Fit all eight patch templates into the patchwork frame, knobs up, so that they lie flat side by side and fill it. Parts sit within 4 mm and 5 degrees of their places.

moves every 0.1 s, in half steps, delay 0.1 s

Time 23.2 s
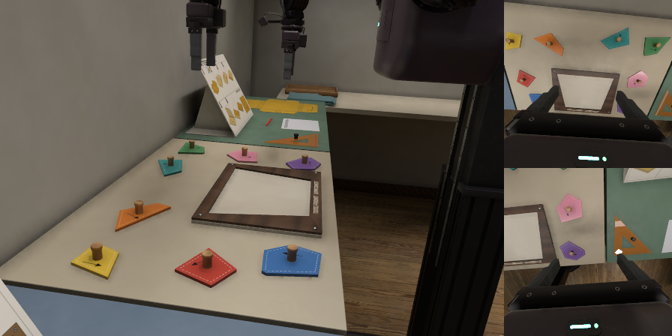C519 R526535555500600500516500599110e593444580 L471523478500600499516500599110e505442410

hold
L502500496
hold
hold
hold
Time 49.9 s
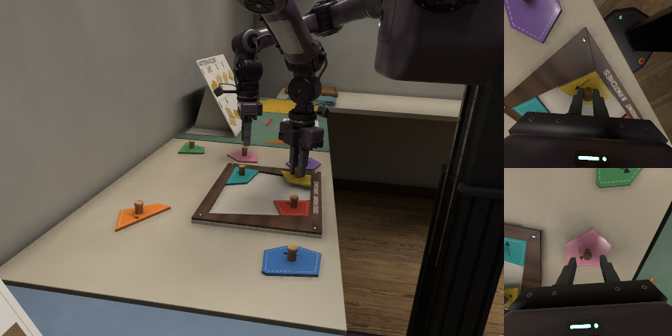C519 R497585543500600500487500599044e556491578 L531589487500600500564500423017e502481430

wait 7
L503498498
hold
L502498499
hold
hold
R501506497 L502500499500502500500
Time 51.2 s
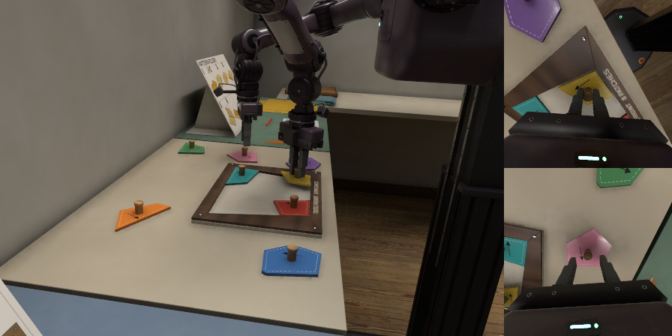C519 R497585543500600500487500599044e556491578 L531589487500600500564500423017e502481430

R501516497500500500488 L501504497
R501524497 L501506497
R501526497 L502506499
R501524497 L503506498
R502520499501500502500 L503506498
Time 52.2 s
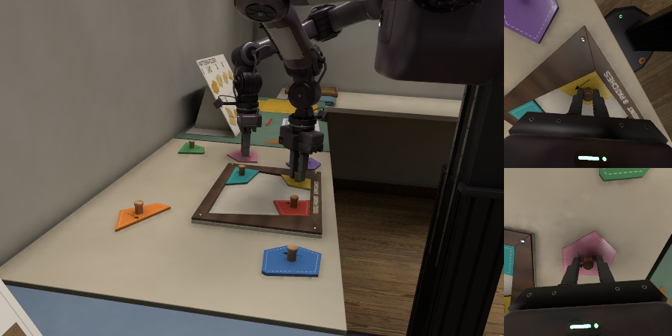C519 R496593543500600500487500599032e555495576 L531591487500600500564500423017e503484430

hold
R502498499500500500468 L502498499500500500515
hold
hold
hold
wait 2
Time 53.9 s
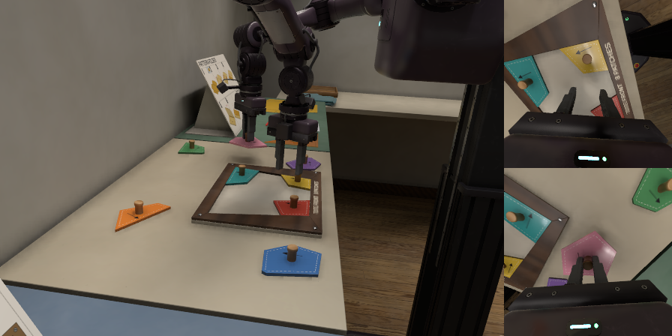C519 R499580534500600500445500584017e553487577 L522582472500600500583500444044e497478411

R520498437500410500500e463480480 L468500387500442500500e507490382
R520498437500410500500e463488478 L475498384500442500500
R520498437500410500500e464496475 L484498384500442500500
R522498438500410500500e466500474 L493500383498442501500
R520498437500410500500e465500472 L500500383498442501500
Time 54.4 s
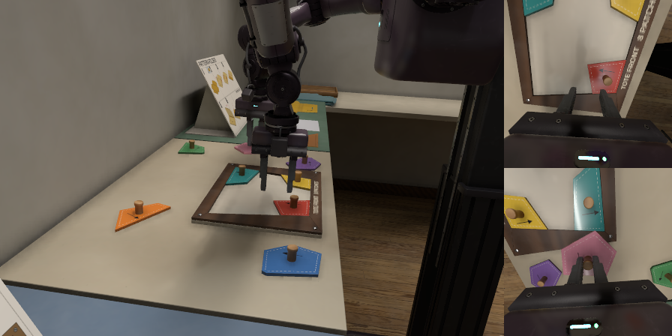C519 R504579517500600500401500513017e544484572 L514582441500600501600500496044e500477377

R520498437500410500500e461498465 L507500382500444500500
R520498439498410501500e461496462 L514500387500446500500
R520498439498410501500e462492464 L520502397500450500500e601516396
R521498441500414500500 L521504413500458500500e597518417
R518498448500422500500 L518508433497468499500e574514444
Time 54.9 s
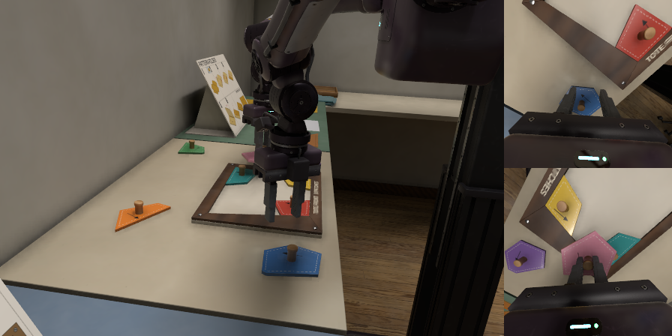C519 R509579500500600500426500432017e534483563 L516582410500600501588500548044e523477344

R515502459500436500500 L514510457497478499500e550514470
R509506469498452501500 L510512473498488501500
R509518480498466501500 L505508488500494500500
R506528490498480501500
R504536495500490500500
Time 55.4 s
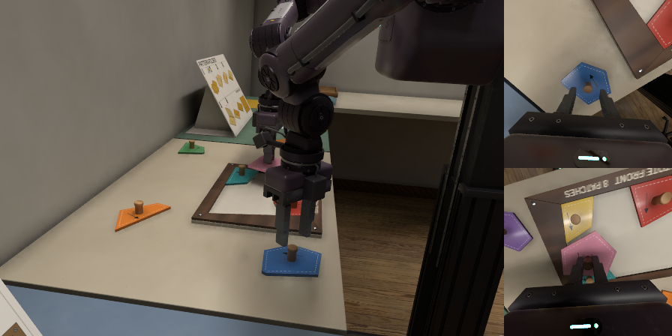C519 R512581488500600500474500403017e527483554 L519585398500600500577500563044e537479335

R502534499
R502522499
R503508501
hold
hold
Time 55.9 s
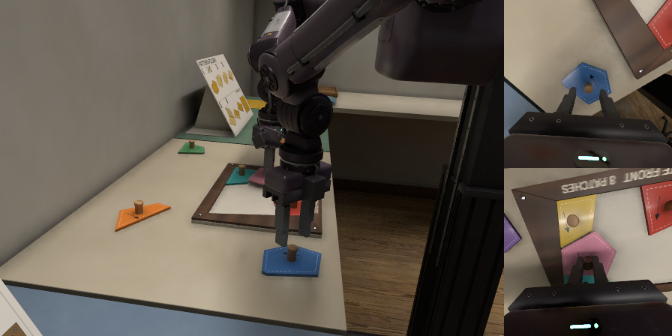C519 R512589487500600500478500402017e526487552 L519585398500600500577500564044e537479335

hold
hold
R502500503 L503500505
R503500505
hold
hold
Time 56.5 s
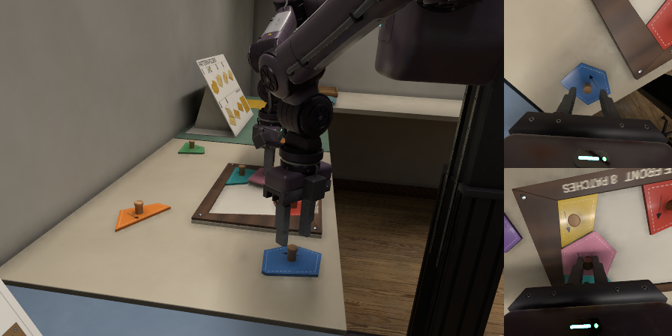C519 R512589488500600500478500402017e527487553 L519585398500600500577500564044e536480335

hold
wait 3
R500500500 L503506501
R499502498 L503516501500500500488
R499504498 L502524499
R502506499 L503526498
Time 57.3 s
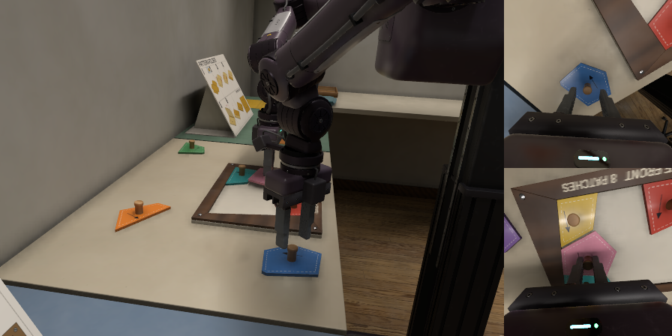C519 R512589488500600500478500402017e527487552 L519587398500600500577500564044e536480335

R504508502 L503524501
R502508503 L503520501
R501504506 L501512502
R502502508 L501506502
R502500508 L503502501
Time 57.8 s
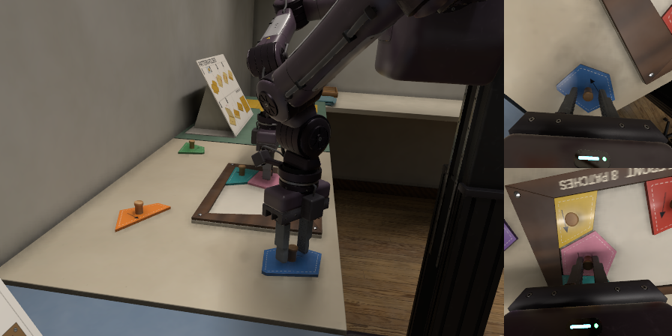C519 R512591488500600500478500402017e527488552 L519593398500600500577500564033e534482337

hold
hold
hold
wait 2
R501500502500500500515 L501498502498500501468
hold
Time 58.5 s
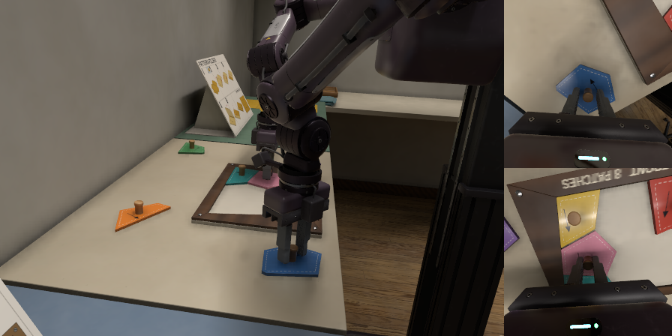C519 R512591489500600500478500402017e527488552 L519593398500600500577500564032e534482337

hold
hold
hold
hold
R503490501500500500512 L504492502
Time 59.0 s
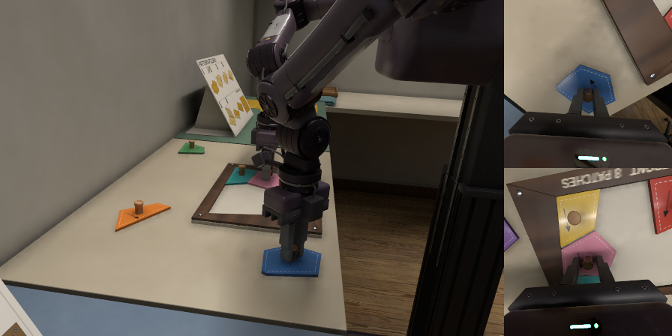C519 R512591489500600500478500402032e527488552 L519593398500600500577500563017e533482337

R503476501 L503478501
R499464505500504500500 L501464506
R493456511500510500500 L499452514
R482462525499524498500 L495450531
R471480538498538497500 L491456547500498500500
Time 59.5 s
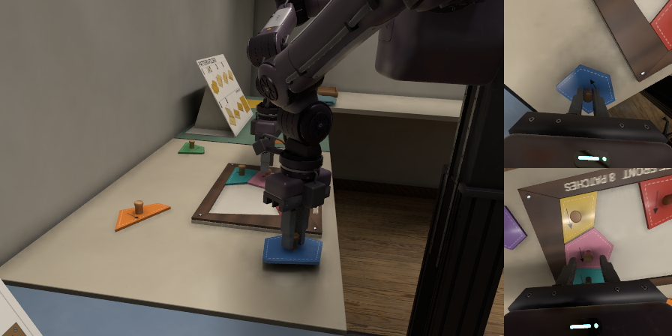C519 R511584490500600500475500403044e528485554 L519586399500600500577500564017e535481336

R458492555498554497500 L489470567
R445498568497570495500 L489484583500498500500e413500573
R437500577495580496500 L490494597500496500500
R432500582493586497500 L494496604500496500500
R429498584493590497500e523500523 L502498606500496500500
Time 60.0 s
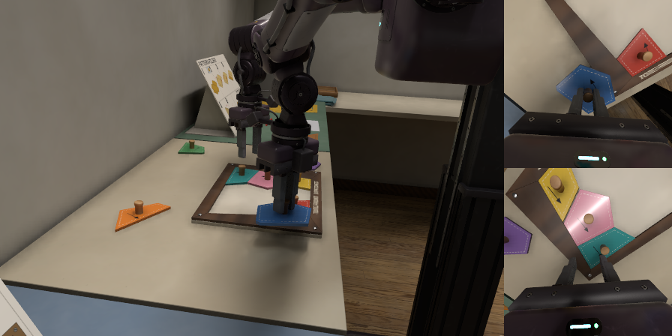C519 R497582505503600496426500432044e535484563 L516580418500600500576500565017e516480351

R427498585493590497500 L510498606
R426498583495590499500 L513498604503496501500e452510610
R426498583494590501500 L519498603e459490620
R426498583492588502500 L523498598500496500500e469492616
R426498586493590504500 L525498590e483508601
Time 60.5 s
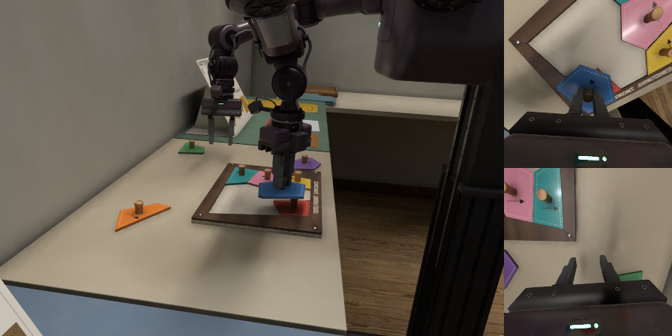C519 R476582529498599488401500513044e539486568 L518579448500600500573500568017e499483383

R427498581495586503500 L524502572500498500500e493514579
R435500571496576505500 L522506552
R448502557499564505500 L516516535503498501500
R460506542499548503500 L511528519
R472508528499532503500 L507534508
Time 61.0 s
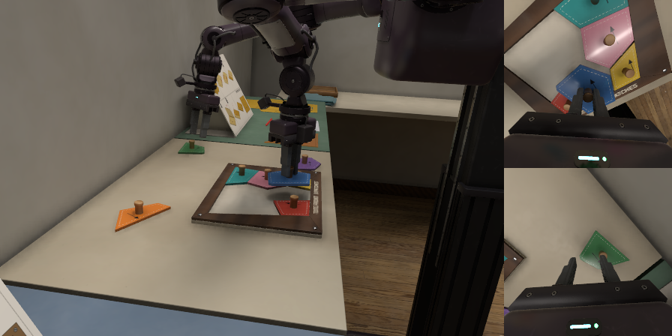C519 R458582551486598488438500579044e538489565 L523581467500600500572500570017e497486404

R484508516499520503500 L501532502
R493504509501510502500 L502522499
L502510496
R503498498 L503500498
hold
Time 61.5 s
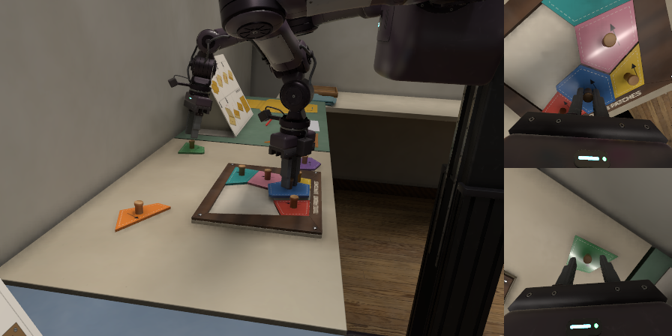C519 R453585556483598491453500589044e535491562 L524589468500600500572500570017e498491405

hold
hold
hold
R503496493 L501500495
hold
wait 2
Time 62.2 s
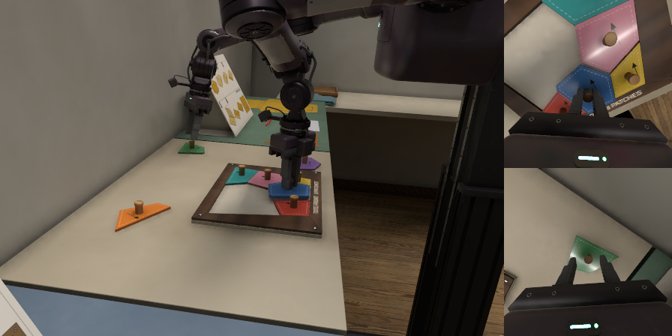C519 R453584555483598491453500588044e535491562 L524589468500600500572500570017e498491405

hold
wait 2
R503506498
R503516498500500500488 L502502499
R503522498 L502506499
R503524498 L502506499
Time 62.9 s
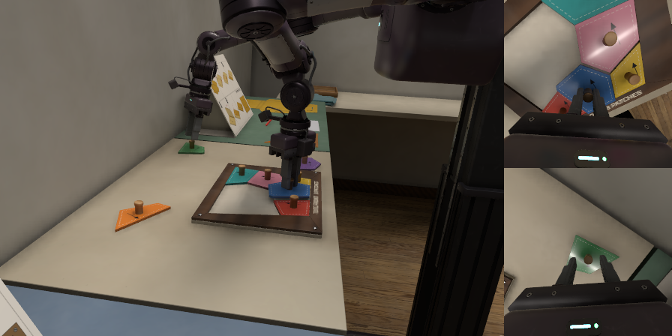C519 R453586555483598491453500588044e535492562 L524589468500600500572500570017e498491405

R505524497 L502506499
R503520498 L502506499
R502512496 L503504498
R502506496 L504502500
hold
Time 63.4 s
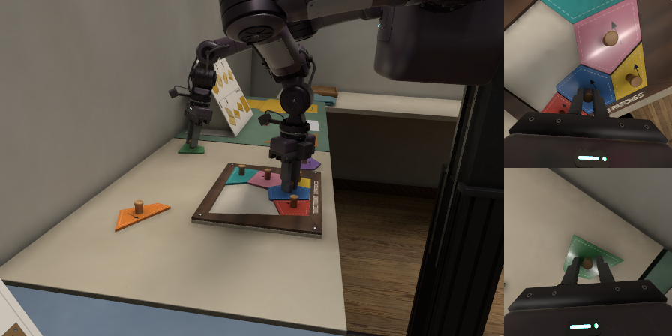C519 R453593556483598491453500588032e534495559 L524591468500600500571500570017e498492405

L503500498
hold
hold
R503496498500500500468 L501500497500500500515
hold
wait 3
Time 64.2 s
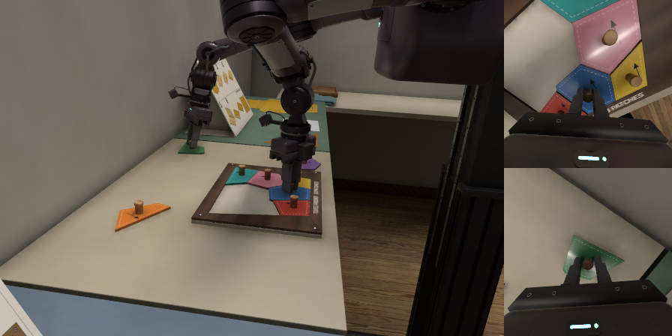C519 R453593555483598491453500588019e534496559 L524591468500600500572500570017e499493406

hold
R503496498 L503496498500500500512
R503484498 L503482498
R504470495 L501468497e496480498
R509456488501496502500 L492460495500496500500e493468492
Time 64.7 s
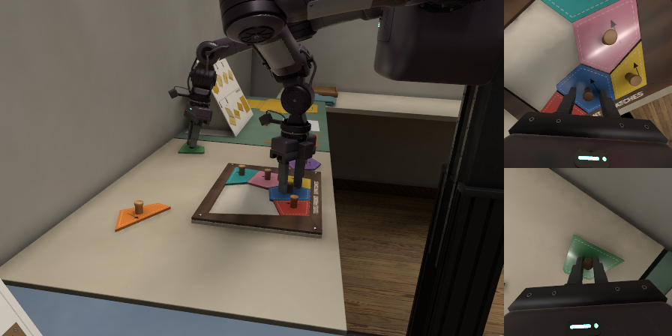C519 R453592556483598491453500588017e534495560 L525590468500600500572500570044e498492406

R513448476501492502500 L483458491500492500500e494474482
R522450459500484500500 L465470484500486500500e496482470
R529460439499476498500 L446486476500480500500e498488462
R536476420499466498500 L428496469500474500500e501490458
R543488404500460500500 L413500463500468500500e502490452
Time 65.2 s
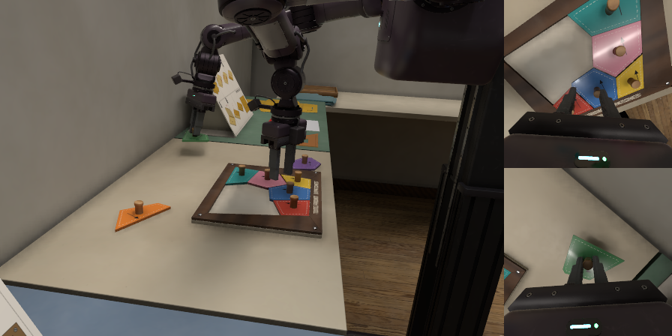C519 R457580547484598489443500582017e538490566 L517582465500600500564500577044e497486399

R550496396500456500500 L404500459500464500500e504492451
R555498388500452500500 L400498457500462500500e504492460
R555498386500452500500e483498482 L398498458500462500500e502494468
R554498387499452498500 L397498459501462502500e505498476
R553498389499452498500 L397500456501462502500e502498487
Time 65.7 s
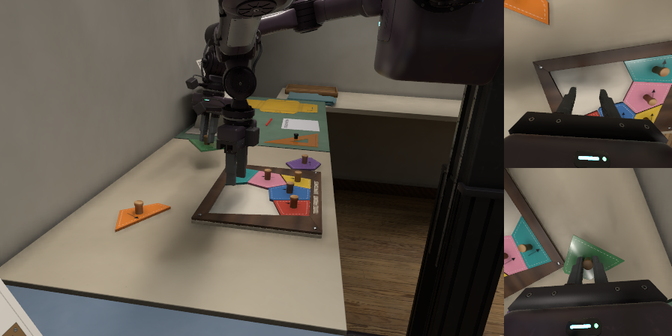C519 R470579518489598483414499551017e538489566 L489582454501600500534500594044e498483387

R555498388500452500500 L397500456500460500500
R555498388500452500500 L397498456500460500500
R555498388500452500500 L401498459499462503500
R555498388500452500500 L409500464499466503500
R554498391499452498500e458502434 L420502466500470500500
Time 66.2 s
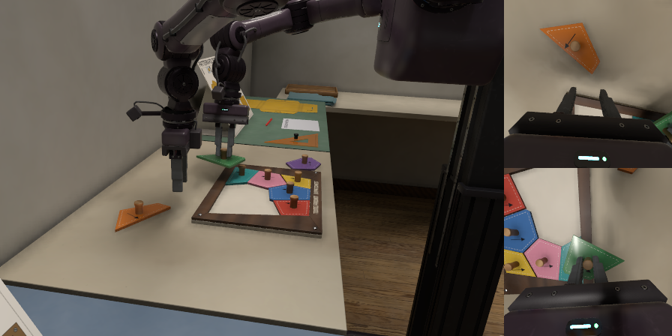C519 R484579487498598481400500506017e530491556 L460582443500600500497500600044e498484386

R554498391499452498500e459498427 L438506474500476500500
R553498394498454501500 L454510481499482503500
R549498403500458500500 L472510489499488503500
R544498413500462500500 L487508494
R535502433498470501500 L496502498500498500500
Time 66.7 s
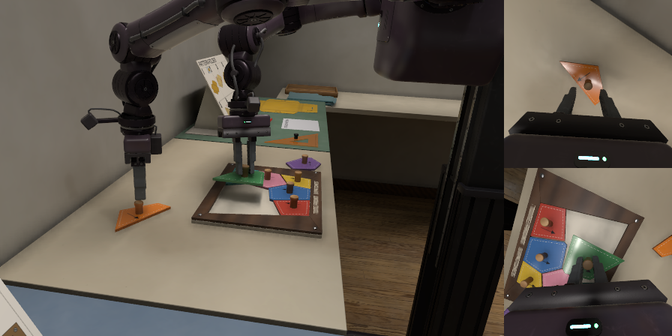C519 R498579458508598482407500462017e520491536 L444584436500600500476500597044e498486394

R527510451498478501500
R518522471500486500500 L504498502
R510532485500494500500
R506534494
R503528501
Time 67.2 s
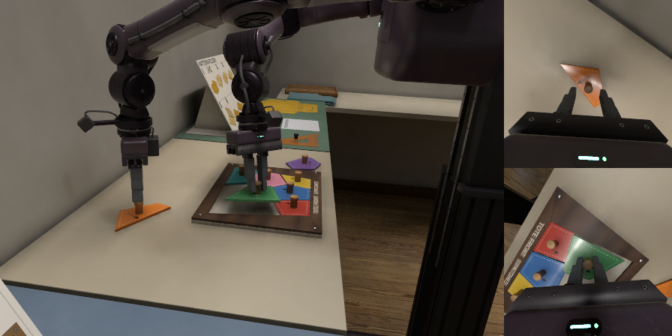C519 R504584445511598484416500446017e517494524 L443585436500600500475500597044e498487395

R501516502
hold
hold
R503498501500498500500
hold
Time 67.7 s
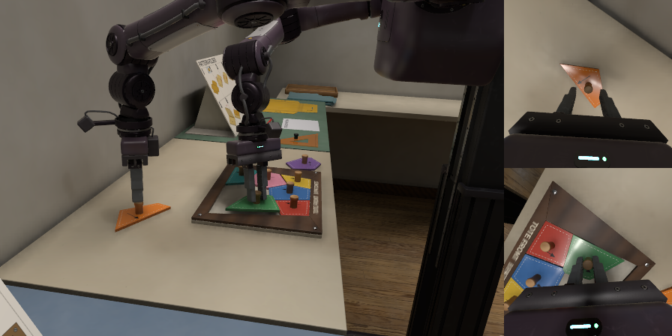C519 R504588445511598483416500446017e518496523 L443585436500600500475500597044e498487395

hold
R502498503
hold
L504496502
L507496503
